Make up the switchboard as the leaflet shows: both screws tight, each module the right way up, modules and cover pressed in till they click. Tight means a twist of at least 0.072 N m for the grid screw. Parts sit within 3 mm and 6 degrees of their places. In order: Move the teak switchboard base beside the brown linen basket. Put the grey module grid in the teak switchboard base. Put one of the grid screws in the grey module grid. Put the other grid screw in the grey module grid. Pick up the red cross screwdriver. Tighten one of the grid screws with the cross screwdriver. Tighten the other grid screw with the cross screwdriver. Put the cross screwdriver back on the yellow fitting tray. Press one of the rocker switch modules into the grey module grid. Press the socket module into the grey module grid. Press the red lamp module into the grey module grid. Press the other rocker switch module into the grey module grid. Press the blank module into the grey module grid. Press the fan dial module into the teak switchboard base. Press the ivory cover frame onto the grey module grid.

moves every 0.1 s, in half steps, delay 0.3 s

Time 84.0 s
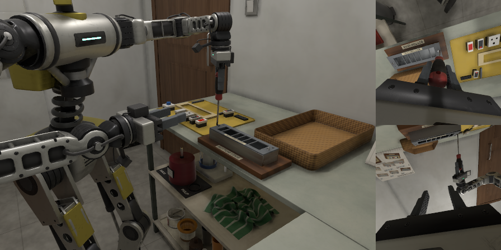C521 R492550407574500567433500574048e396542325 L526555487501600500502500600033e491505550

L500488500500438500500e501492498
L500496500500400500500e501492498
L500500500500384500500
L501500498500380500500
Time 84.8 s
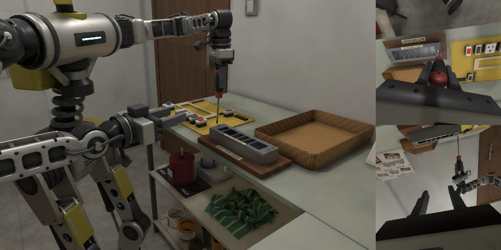C521 R492550407574500567433500574048e396542325 L526553487500600500465500594033e491504549

L501498498500380500500
L500500500498378499500
L499500502498378499500
L502500501498380499500e497492501
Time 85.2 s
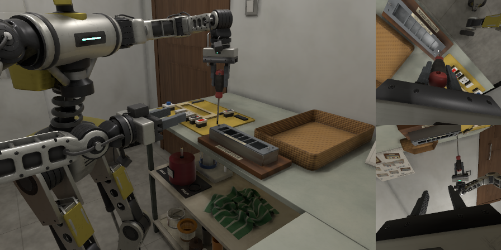C521 R492550407574500567433500574048e396542325 L526552486501600500405501531033e491504549

L502500501499380502500
L500498500499380502500
L500500500500380500500
L500500500500380500500
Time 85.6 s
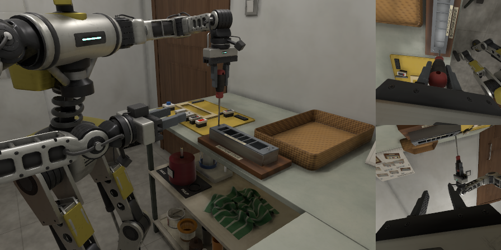C521 R492550407574500567433500574048e396542325 L526553487501600500411501454033e491504549

L500500500500380500500
L499498502500380500500
L499498502500380500500e497494503
L499500502500380500500
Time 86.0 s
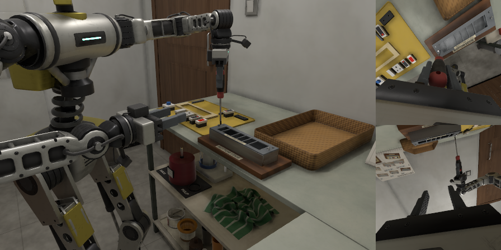C521 R492550407574500567433500574048e396542325 L527553487500600500491500400033e491504549

L500500500498380499500
L500500500498388499500
L500500500500430500500
L500500500500474500500
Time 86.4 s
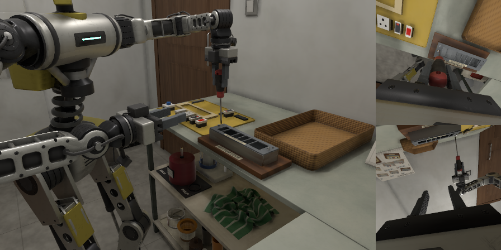C521 R492550407574500567433500574048e396542325 L527552487501600500572500431033e491503550

hold
hold
L498506499500504500500
L497514501500516500500
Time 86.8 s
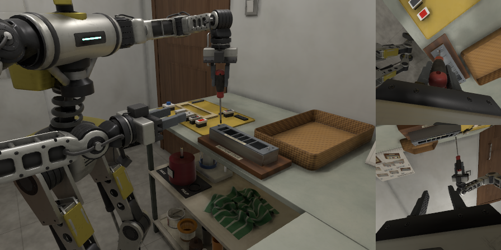C521 R492550407574500567433500574048e396542325 L527553487501600500597499478033e491504550

L497512501502556501500
L500504500502596501500e501496498
L503498499500616500500
L503498499500620500500
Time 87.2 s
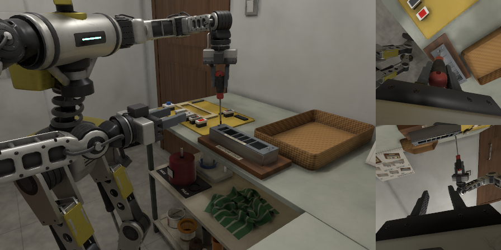C521 R492550407574500567433500574048e396542325 L526554487501600500596499473033e491504550

L500500500500620500500
L500500500500620500500
L500500500501620498500e501498498
L500500500501620498500
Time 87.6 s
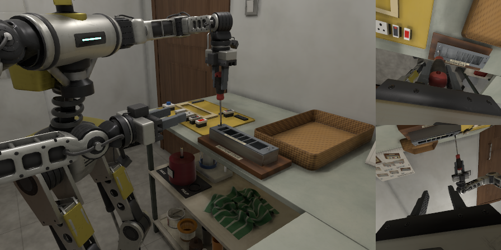C521 R492550407574500567433500574048e396542325 L526554487501600500558499418033e491504550

L498500499500620500500
L498500499502620501500
L501498498503620499500e501496498
L501500498500620500500
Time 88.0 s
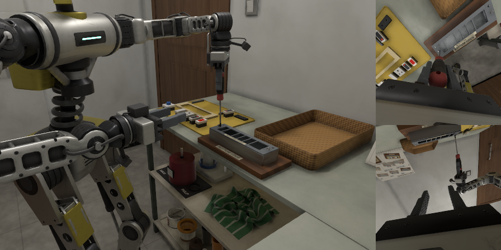C521 R492550407574500567433500574048e396542325 L526555487501600500462500408033e491504550

L500500500500620500500
L497500501500620500500
L497500501500620500500
L500498500500620500500e501498498
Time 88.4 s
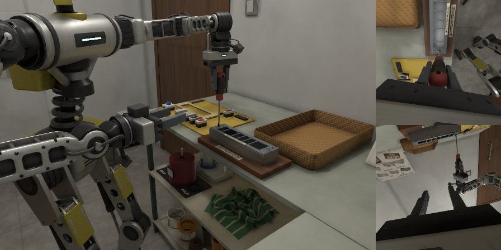C521 R492550407574500567433500574048e396543325 L526555486501600500404501472033e491504550

L500500500503620499500
L500500500503622499500
L500500500500622500500
L500500500500620500500e497496501
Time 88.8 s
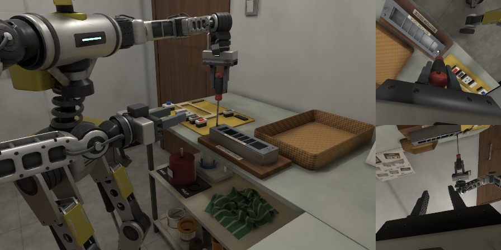C521 R492550407574500567433500574048e396542325 L526555487500600499412501548033e491505550

L499500502500620500500
L499498502503610499500
L500492500
L500484500500498500500
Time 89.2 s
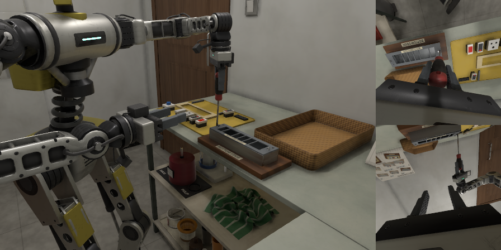C521 R492550407574500567433500574048e396542325 L526555487501600500495501600033e491505550

L500488500499438502500
L500496500499398502500
L499500497500384500500e500496500
L501498498498382499500
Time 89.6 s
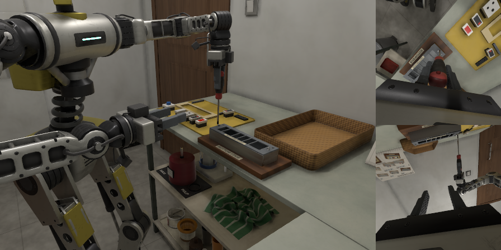C521 R492550407574500567433500574048e396542325 L526553487501600500538500593033e491505550

L501498498498380499500
L500500500500378500500
L500500500500380500500
L501500498500380500500e500496500
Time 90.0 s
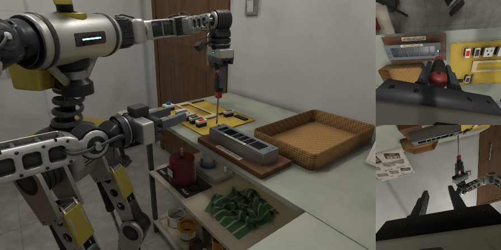C521 R492550407574500567433500574048e396542325 L526553487501600500459500591033e491504550

L500500500498380499500
L502498501498380499500
L502500501500380500500
L500500500499380502500e501494498
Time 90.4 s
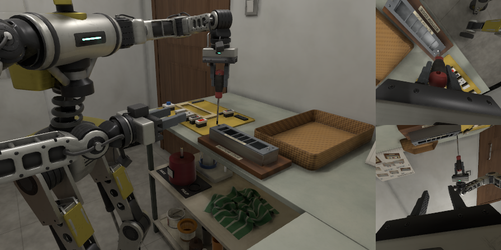C521 R492550407574500567433500574048e396542325 L526553487501600500406501535033e491504549

L500500500500380500500
L502498501498380499500
L500500500498380499500
L499500502500378500500
